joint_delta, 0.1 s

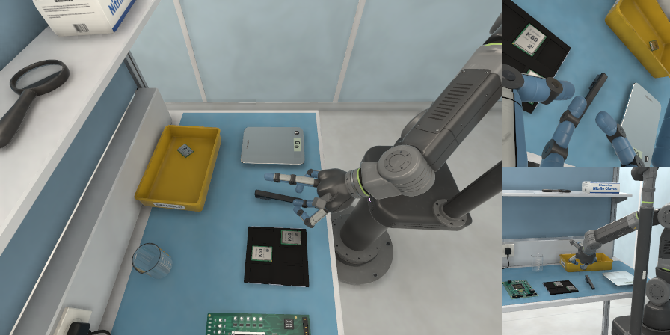R joints -32 -8 17 127 125 -44 1, 416 231 1022, 73 -8 -68, -11 -99 0, 38, tips 0 -27 133, 115 0 129, 0 27 132, -11 0 148. Camera 467 516 1582, 10 -56 -82, -99 -7 -7

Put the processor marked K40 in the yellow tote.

R474496536530485499547499t500500500i500500500m500500500r513500493
